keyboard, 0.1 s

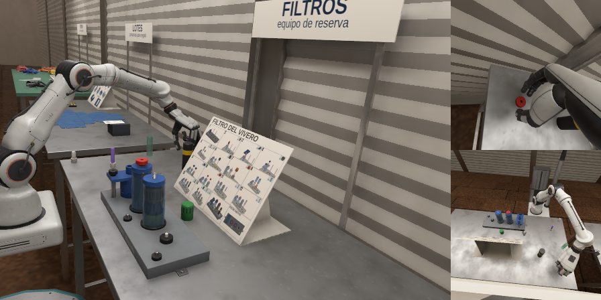R -149 469 1518, -1 100 0, 100 1 5, 49, tips 21 31 176, 34 102 178, 8 102 178, -14 57 94, -31 56 84. Base. Camera 507, 3 29 96, 100 -9 0

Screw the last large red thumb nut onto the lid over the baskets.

> f5 x4
